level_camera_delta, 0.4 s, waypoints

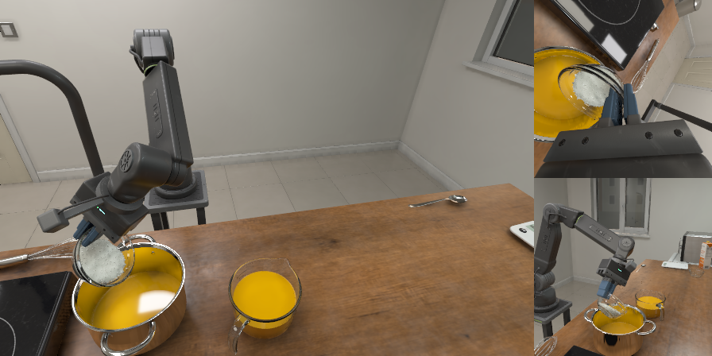R -289 377 376, -65 76 -1, -72 -61 33, 7. Camera 1487, 2 56 83, 100 -4 0

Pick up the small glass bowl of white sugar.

R513494494502490532493
